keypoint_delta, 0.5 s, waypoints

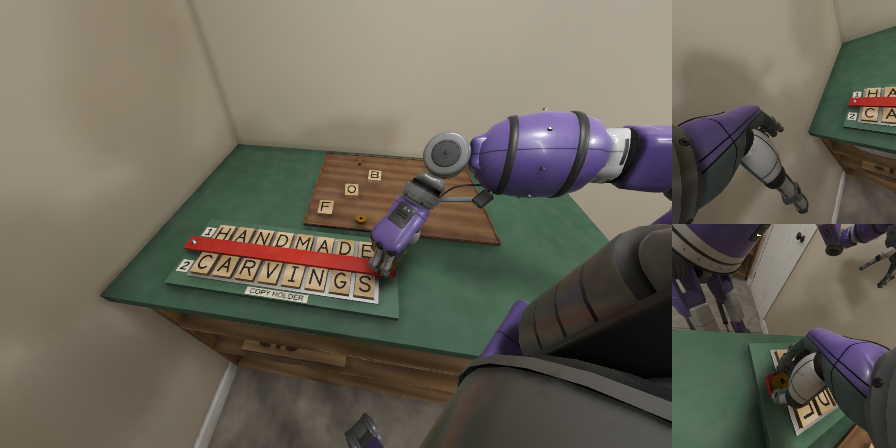R 111 390 253, 0 100 0, -77 0 -64, 25, tips 15 26 125, 24 67 126, 5 65 125, -10 43 56. L -397 199 48, 0 100 0, 64 0 -76, 96, tips 15 12 123, 21 -106 124, 4 -106 125, -13 -107 122. Base. Head -40 47. Camera 446, 0 73 68, 100 0 0

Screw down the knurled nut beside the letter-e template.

R500500500457500520541500478t500498499i500502500m500503499r500499505 L500500500
